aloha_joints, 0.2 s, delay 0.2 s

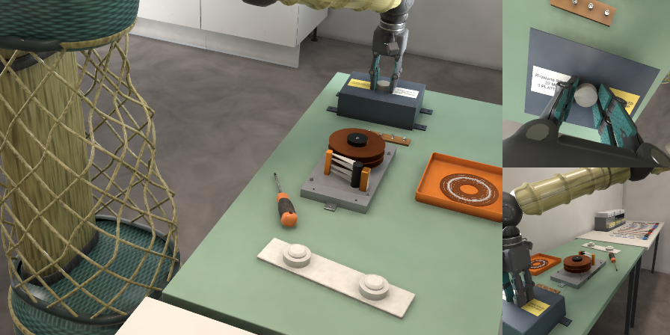R joints 83 -9 74 60 -89 -73 -22, 767 310 908, 0 0 -100, -100 -3 0, 36. Torso joints 805. Camera 1088 -1362 1701, -32 78 -54, 92 40 3
[1.442, -0.151, 1.287, 1.053, -1.555, -1.279, -0.384, 0.32, 0.805]

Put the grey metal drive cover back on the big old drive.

[1.506, -0.063, 1.318, 1.180, -1.540, -1.316, -0.517, 0.23, 0.804]
